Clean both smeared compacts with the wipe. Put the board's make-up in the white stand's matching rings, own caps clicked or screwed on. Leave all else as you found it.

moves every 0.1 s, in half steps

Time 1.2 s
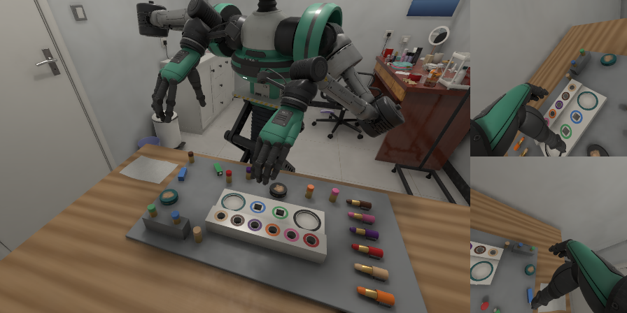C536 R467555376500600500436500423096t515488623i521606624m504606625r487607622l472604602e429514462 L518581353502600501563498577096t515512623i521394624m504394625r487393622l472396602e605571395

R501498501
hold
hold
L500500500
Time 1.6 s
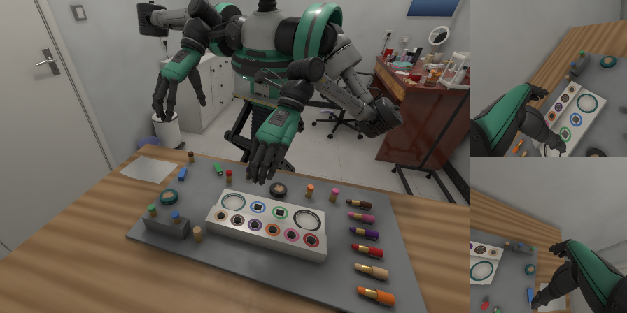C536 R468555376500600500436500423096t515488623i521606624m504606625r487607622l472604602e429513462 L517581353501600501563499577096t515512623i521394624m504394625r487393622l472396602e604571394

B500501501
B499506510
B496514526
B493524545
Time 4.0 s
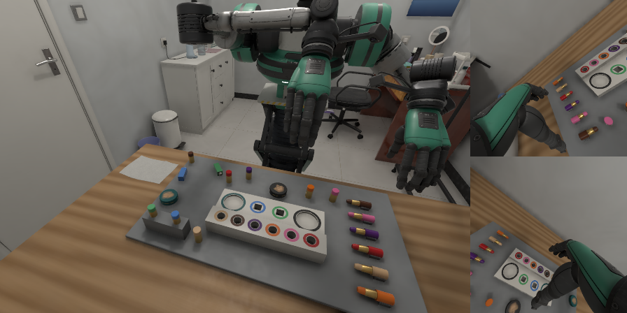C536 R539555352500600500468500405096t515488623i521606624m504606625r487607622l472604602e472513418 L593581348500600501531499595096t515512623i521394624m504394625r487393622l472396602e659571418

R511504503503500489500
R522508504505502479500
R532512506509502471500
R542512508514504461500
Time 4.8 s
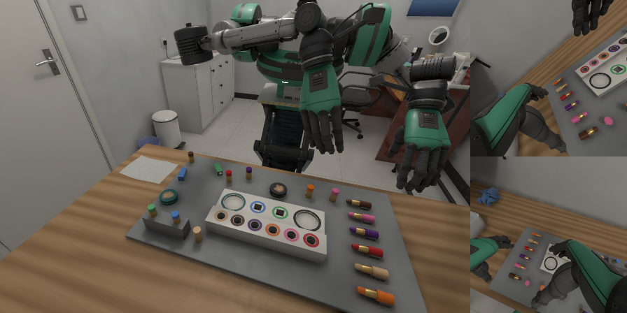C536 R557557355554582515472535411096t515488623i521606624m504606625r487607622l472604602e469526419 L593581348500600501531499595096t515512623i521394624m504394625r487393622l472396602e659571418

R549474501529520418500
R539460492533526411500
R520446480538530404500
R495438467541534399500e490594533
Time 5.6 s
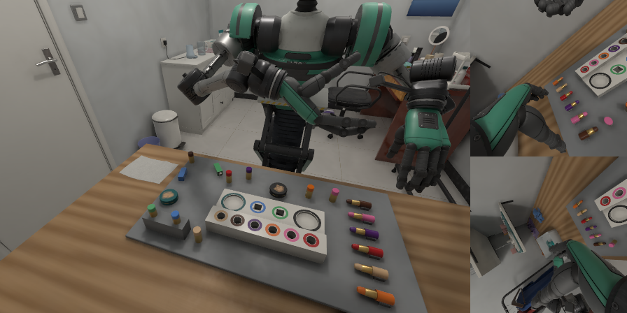C536 R550531339588455482532582451096t515488623i521606624m504606625r487607622l472604602e465559431 L593581348500600501531499595096t515512623i521394624m504394625r487393622l472396602e659571418

R363452434578544353500
R360464445590534334500
R366484459595518318500
R376512472593506313500
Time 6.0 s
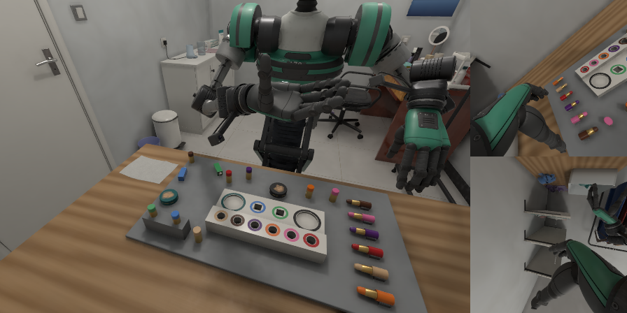C536 R519524327501429429594524477096t515488623i521606624m504606625r487607622l472604602e471577443 L593581348500600501531499595096t515512623i521394624m504394625r487393622l472396602e659571418

R383544484586498311500
R384574494578498317500
R378602504570504330500
R366626518567514349500e538540549
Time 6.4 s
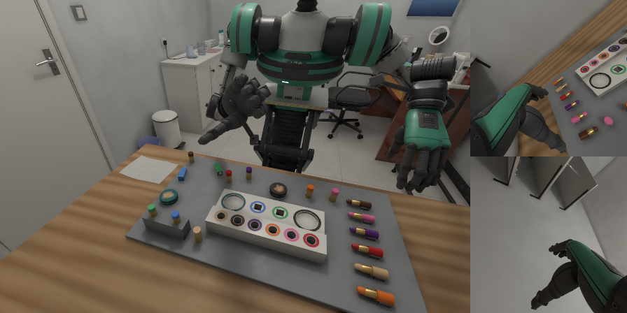C536 R492544325457509410562431463096t515488623i521606624m504606625r487607622l472604602e482588452 L593581348500600501531499595096t515512623i521394624m504394625r487393622l472396602e659571418

R349642538565526375500e521532554
R331646563564534400500e498520555
R315636587562538426500e476510557
R312620611560536444500e460502557
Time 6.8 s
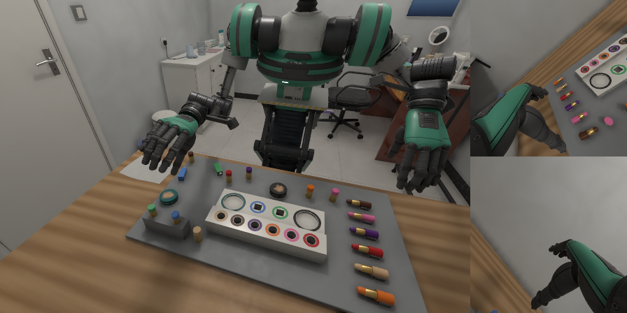C536 R458575340466570437501434425096t515488623i521606624m504606625r487607622l472604602e482593463 L593581348500600501531499595096t515512623i521394624m504394625r487393622l472396602e659571418

R324596630556532458500e451496557
R346570640553526466500e450490555
R372546642547520471500e452484551
R397524637541514474500e455482546
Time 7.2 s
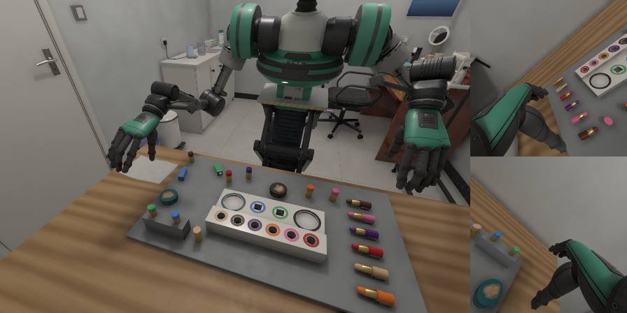C536 R430590369478593470474465410096t515488623i521606624m504606625r487607622l472604602e472591475 L593581348500600501531499595096t515512623i521394624m504394625r487393622l472396602e659571418

R420508630535510476500e458480543
R441496620531506478500e461480537
R457484605527502482500
R469480592522500486500
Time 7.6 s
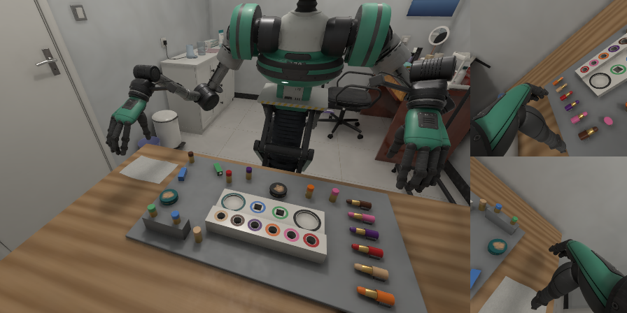C536 R419590393492599490468488406096t515488623i521606624m504606625r487607622l472604602e465588484 L593581348500600501531499595096t515512623i521394624m504394625r487393622l472396602e659571418

R479478578518498487500
R485478564515498489500
R490480549512498492500
R494484535509498495500
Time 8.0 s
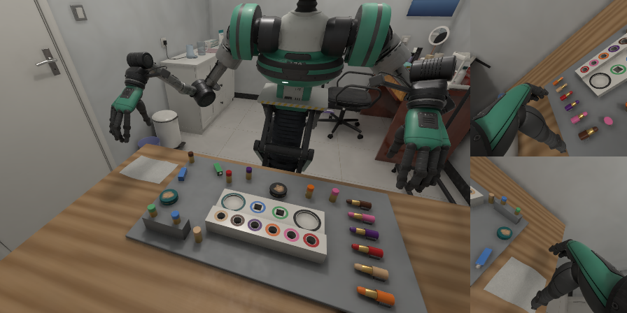C536 R417586406499600499468498405096t515488623i521606624m504606625r487607622l472604602e461585488 L593581348500600501531499595096t515512623i521394624m504394625r487393622l472396602e659571418

R496490520
R498494510
R500500503
R500500500
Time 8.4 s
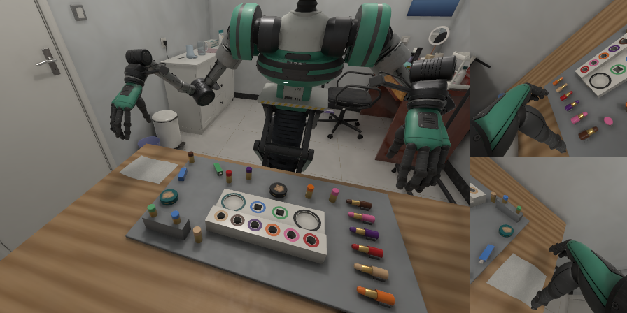C536 R417585408500600500469500405096t515488623i521606624m504606625r487607622l472604602e460584489 L593581348500600501531499595096t515512623i521394624m504394625r487393622l472396602e659571418

hold
hold
hold
Li499500500m500513500r500505501
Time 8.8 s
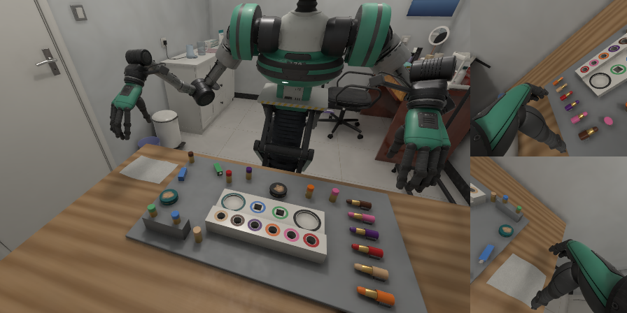C536 R417585408500600500469500405096t515488623i521606624m504606625r487607622l472604602e460584489 L593581348500600501531499595096t515512623i521394624m504394625r487393622l472396602e659571418

Li497500500m500539491r500528499l501515506
Li495500500m501557468r501560478l505546502
Li495500500m502547453r502559452l507563478
Lm502524459r504535447l506548454
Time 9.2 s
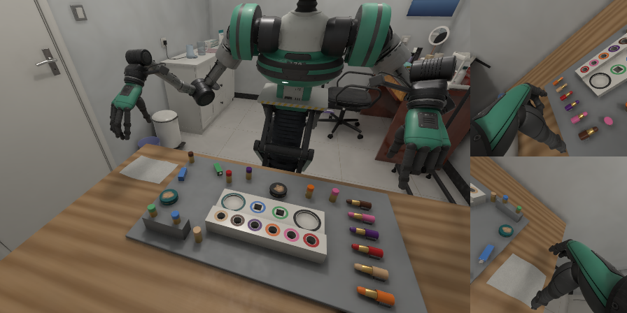C536 R417585408500600500469500405096t515488623i521606624m504606625r487607622l472604602e460584489 L593581348500600501531499595072t515512623i516395624m505454587r490458589l477453595e659571418

Ll503520458
Ll501502479
Lr500500498l500499493
Lr500500499l500499497
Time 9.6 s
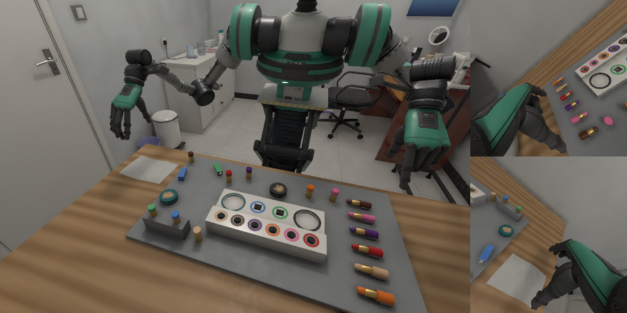C536 R417585408500600500469500405096t515488623i521606624m504606625r487607622l472604602e460584489 L593581348500600501531499595071t515512623i515395624m506457575r490460567l478462562e659571418

R500502500 Lt500497501i500509502l500499497
R500514497 L500498500t500491502i500514502
R499532496t500503501i500497501m500497500r500497500l500498501 Lt500489501i500516501
R499562496t500508501i500492501m500491500r500491500l500494503 L500498500t500488501i500512500l501500500
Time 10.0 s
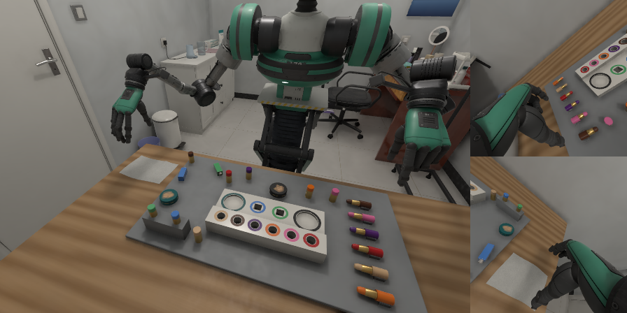C536 R416589407500600500469500405096t515489623i521604625m504605625r488605622l472603603e461585489 L593580348500600501531499595054t515503625i515410626m506457575r490460566l478461560e659571418

R499586496497500500500t500512501i500489501m500488500r500488500l500492504 Lt500490500i500511500
R499598496t500511500i500488500m500488500r500488500 Lt500490500i500512500
R499592499t500511500i500489500m500488500r500488500l501496502 Lt500490500i500512500
R500572500499500501500t500508500i500494500m500493500r500494500l501494503 Lt500490500i500512500
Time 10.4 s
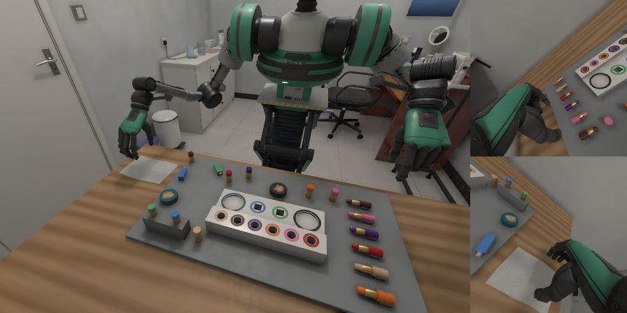C536 R416608406500600499469499405070t515504624i521589625m504589625r488589622l472596607e468589492 L593580348500600501531499595035t515491625i515424626m506457575r490460566l479461560e659571418

R500550500t500513500i500494500r500494500l501491503 Lt500491500i500505500
R500522500t500503500i500498500m500498500r500498500l500501500 Lt500491500i500506500
Rt500504500i500498500r500496500l500501500 Lt500491500
Rt501518498i500490499m500493499l499498500 Lt500497500i500502500
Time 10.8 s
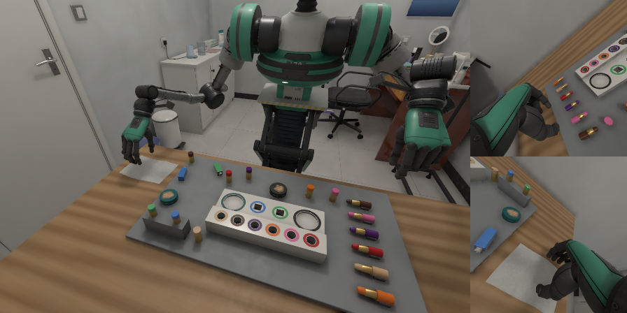C536 R416612406500600498469498405060t515511624i521585625m504586625r488585622l473592608e471590494 L593580348500600501531499595021t515480625i515431626m506457574r490460566l479461560e659571418

Rt499500500i500498500m500497500l500497501 Lt500490498i501513497m500500498r500500499l500500499
Rt500506500i500495500m500497500l500496500 Lt500497500i500501500m500499500r500501500l500501500
Rt499490500i500504500m500501500l500499500 Lt500493499i500506499r500500499l500500499
Rt500494500i500502500l499500500 Lt501483496i502512496m500500498r500499498l500500498
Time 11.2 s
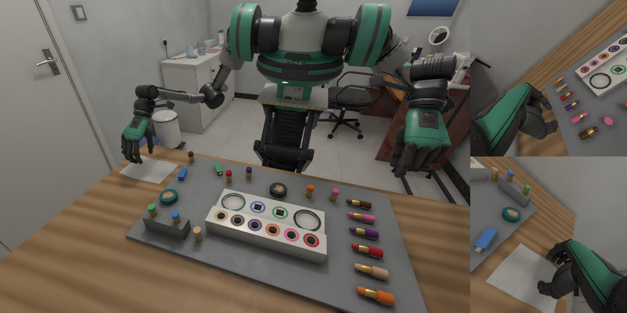C536 R416612406500600498469498405053t515515624i521582625m504583625r488584622l473586609e471590494 L593580348500600501531499595012t515474624i516437625m506456574r490460565l479461559e659571418

Rl500499500 Lt500499500i500497500m500500501r500499500l500499500
Rl500499500 Lm500500501r500500501l500500501
R500508500 Lt499509502i498489503
R500524500
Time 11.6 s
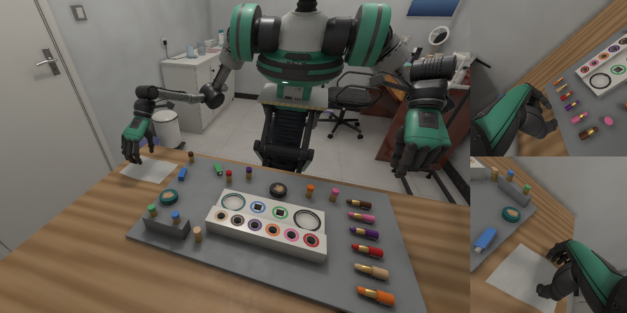C536 R416613406500600498469498405058t515511624i521583625m504584625r488584622l472586609e471590494 L593580348500600501531499595012t515473624i516434625m506456574r490460566l478461559e659571418

R501540501
R500548503499500501500
R500546503
R500536500
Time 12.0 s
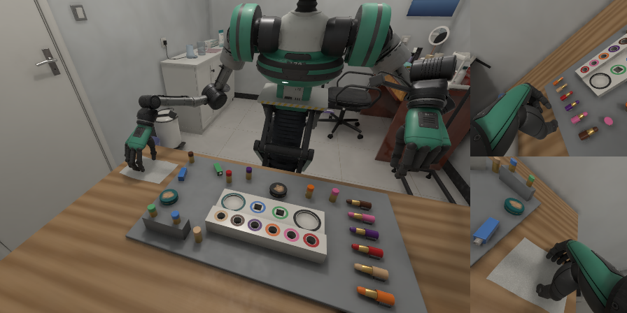C536 R416622407499600498469498405058t515511624i521583625m504584625r488584622l472586609e473591495 L593580348500600501531499595015t515474624i515432626m506456575r490460566l478461560e659571418

R500526500
R500518500
R500514500
R500506500
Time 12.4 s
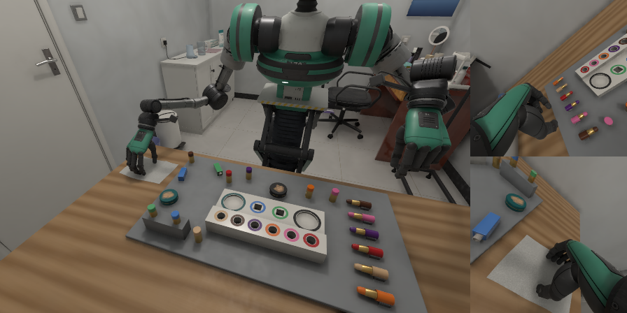C536 R416625406499600498469498405058t515510624i521583625m504584625r488584622l472586609e474591495 L593580348500600501531499595015t515474624i515432626m506456575r490460566l478461560e659571418

hold
hold
Rt501504500i500497500m500497500r500497500l500497500
R500506500t500505500i500495500m500495500r500495500l500496500
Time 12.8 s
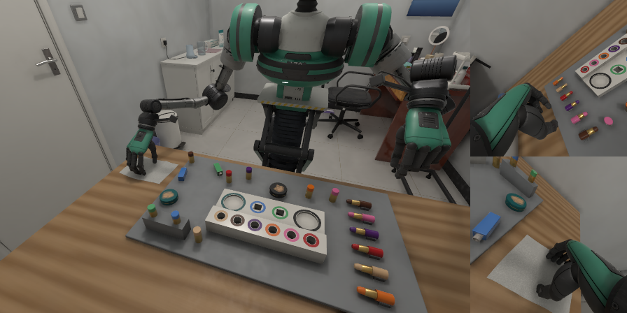C536 R416625406499600498469498405056t515511624i521582625m504582625r488583622l472584609e474591495 L593580348500600501531499595015t515474624i515432626m506456575r490460566l478461560e659571418

Ri500495500r500495500l500496500
Rt500506500i500495500m500496500r500495500l500496500
Ri500495500m500496500r500495500l500496500
Ri500495500m500496500r500495500l500496500
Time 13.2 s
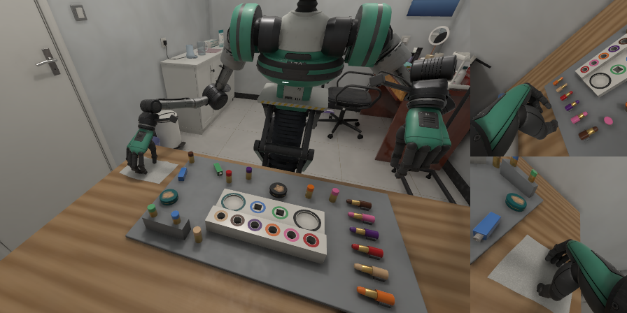C536 R416625407499600499468498405048t514512624i521575625m504577625r488576622l472579609e474591495 L593580348500600501531499595015t515474624i515432626m506456575r490460566l478461560e659571418

Rt501505500i500495500m500496500r500495500l500496500
Rt501505500i500495500m500496500r500495500l500496500
Rt501505500i500495500m500496500r500495500l500496500
Rt501506500i500495500m500496500r500495500l500496500
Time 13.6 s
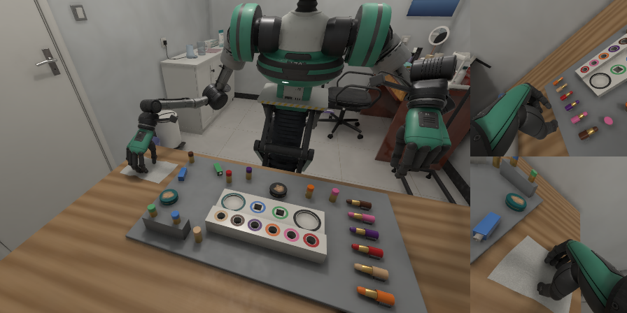C536 R416625406499600498469498405041t515514624i521569625m504572625r488570622l472574609e474591495 L593580348500600501531499595015t515474624i515432626m506456575r490460566l478461560e659571418

Ri500495500m500496500r500495500l500496500
Rt500506500i500495500m500496500r500495500l500495500
Rt500506500i500495500m500496500r500495500l500495500
R500504500t500506500i500495500m500496500r500495500l500495500
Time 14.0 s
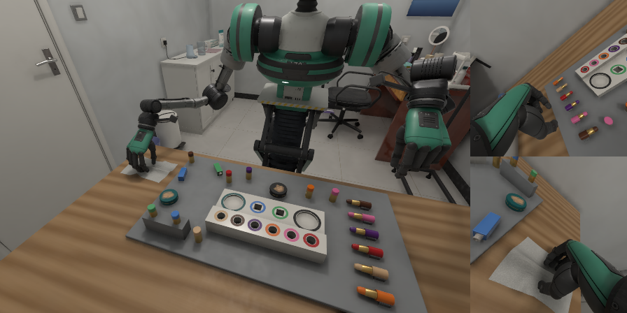C536 R416625406499600498469498405032t514518624i521563626m504567625r488564622l472568609e474591495 L593580348500600501531499595015t515474624i515432626m506456575r490460566l478461560e659571418

Rt501506500i500495500m500496500r500495500l500494500
Rt501506500i500494500m500496500r500495500l500494500
R500502500t501506500i500494500m500496500r500495500l500494500
Rt500506500i500494500m500496500r500495500l500494500
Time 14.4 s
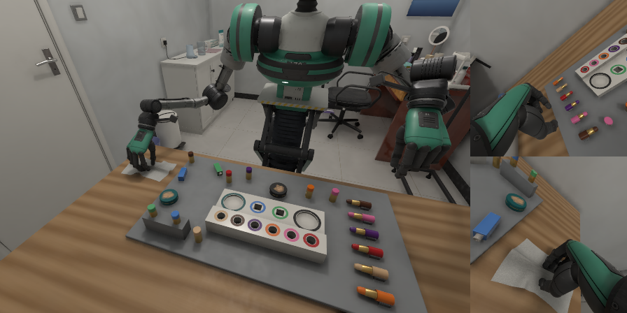C536 R416625406499600498469498405021t515523624i521557626m504562625r488558622l472561609e474591495 L593580348500600501531499595015t515474624i515432626m506456575r490460566l478461560e659571418

Rt500506500i500494500m500496501r500495500l501494500
R499500501t500506500i500494499m500496500r500495500l501494500
Rt500507500i500493499m500495500r500494500l500494500
Rt500507500i500494499m500495500r500494500l500494500
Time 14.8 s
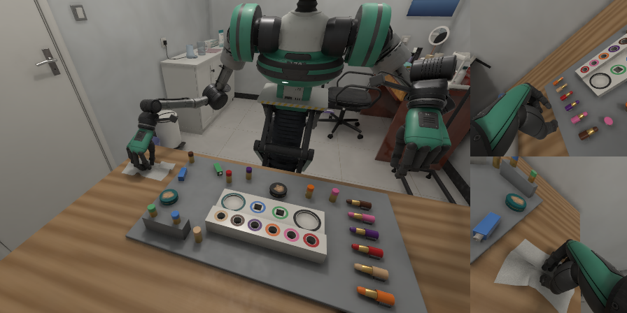C536 R416625407499600498469498405008t515530625i521550625m504557625r488551622l472553610e474591495 L593580348500600501531499595015t515474624i515432626m506456575r490460566l478461560e659571418

Rt500506500m500495500r500495500l500495500
Rt500507500m500495500
Rt500508500m500495500
Rt500509499m500495500
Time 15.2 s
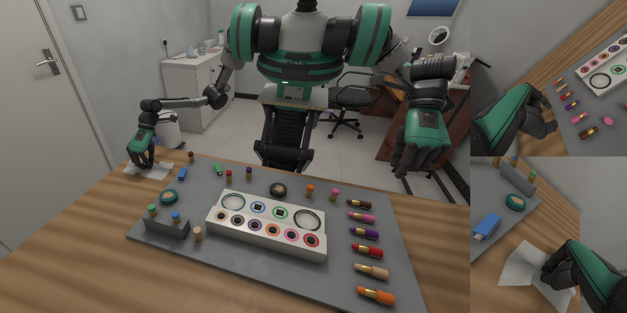C536 R416625407499600498469498405001t514533626i521547625m504551626r488547622l472549610e474591495 L593580348500600501531499595015t515474624i515432626m506456575r490460566l478461560e659571418

Rt501506499
Rt502521493i499492496m500495497
Rt504535485i498484493m501492495
Rt506545476i497478488m501489493
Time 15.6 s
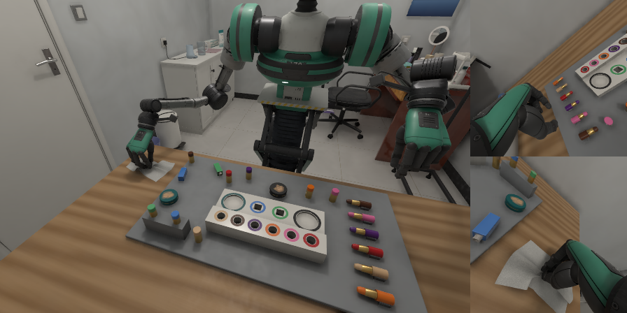C536 R416625406499600498469498405000t513537625i521546624m505549625r488547622l472549610e474591495 L593580348500600501531499595015t515474624i515432626m506456575r490460566l478461560e659571418

Rt507542477
hold
hold
hold
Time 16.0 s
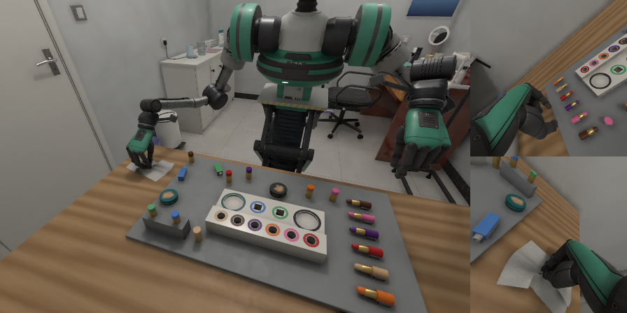C536 R416625407499600498469498405000t513540624i521547625m504549625r488547622l472549610e474591495 L593580348500600501531499595015t515474624i515432626m506456575r490460566l478461560e659571418

R500482500
R500460500
R499428499
R501408499500498500500
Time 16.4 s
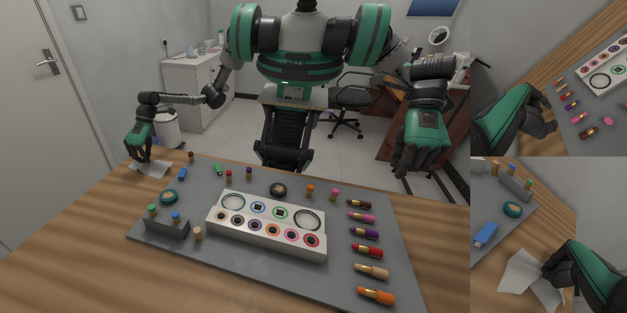C536 R416615406499600498469498405000t513540624i521547625m504549625r488547622l472549610e472591495 L593580348500600501531499595015t515474624i515432626m506456575r490460566l478461560e659571418

R506396497500492500500
R513394496501484499500e461480481
R530396492501476499500
R549404486501470499500
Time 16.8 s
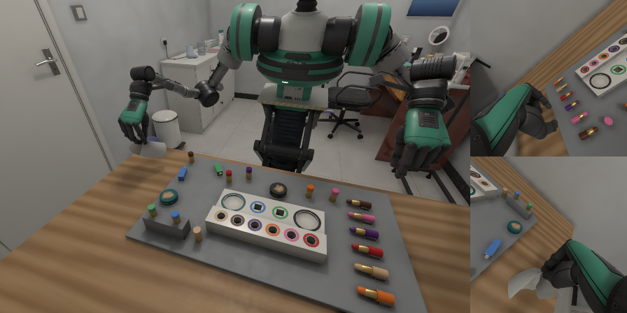C536 R420595405499600498480498402000t513540624i521547625m504549625r488547622l472549610e465587492 L593580348500600501531499595015t515474624i515432626m506456575r490460566l478461560e659571418

R568420480501468499500
R583434476501468499500
R595450474501468499500
R601462472500470500500
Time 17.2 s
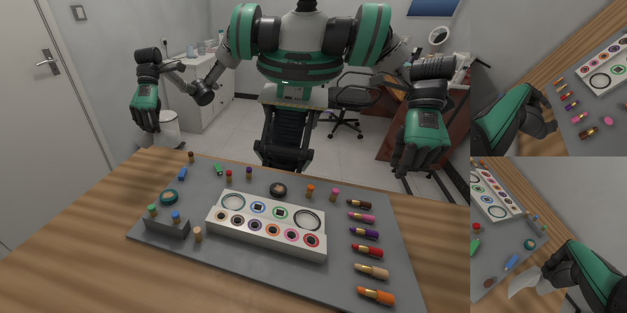C536 R437582401499600499502499400000t512540624i521547624m504549625r488547622l472549610e460584487 L593580348500600501531499595015t515474624i515432626m506456575r490460566l478461560e659571418

R604472472500472500500
R605480470501472499500
R607488469501474499500e506504465
R607492469500474497500e511508461
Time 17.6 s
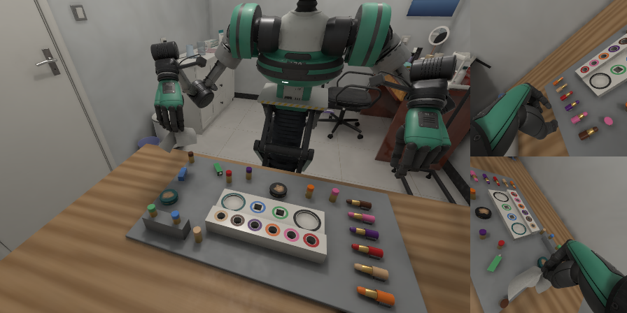C536 R458579394499600500521500402000t512540624i521547624m504549625r488547622l472549610e459583482 L593580348500600501531499595015t515474624i515432626m506456575r490460566l478461560e659571418

R608496471500476497500e514508461
R608500471500476497500e512506460
R608502471500476500500e515506457
R608504471500476500500e520506453
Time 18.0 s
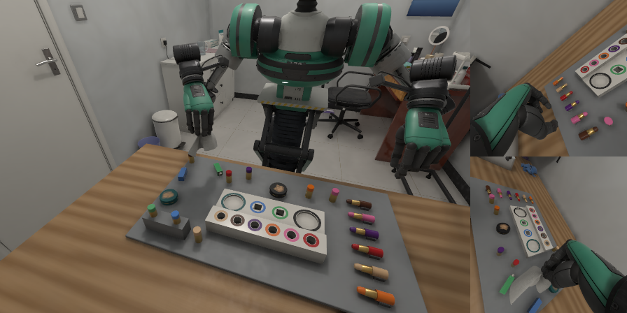C536 R480579388499600500537501407000t512541624i521547624m504550625r488547622l472549610e462585473 L593580348500600501531499595015t515474624i515432626m506456575r490460566l478461560e659571418

R608506471500476500500e524506452
R607508469499474499500
R607512469500474497500
R604518472500474497500
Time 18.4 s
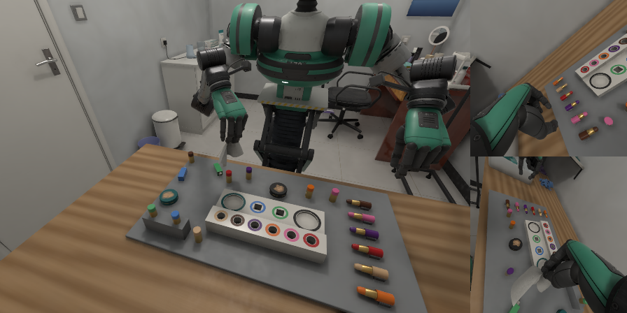C536 R501581382499600501553501415000t512541624i521547624m504550625r488547622l472549610e467586463 L593580348500600501531499595015t515474624i515432626m506456575r490460566l478461560e659571418

R595526474500474500500
R582534478500474500500
R556534485500480500500
R529532493499486499500
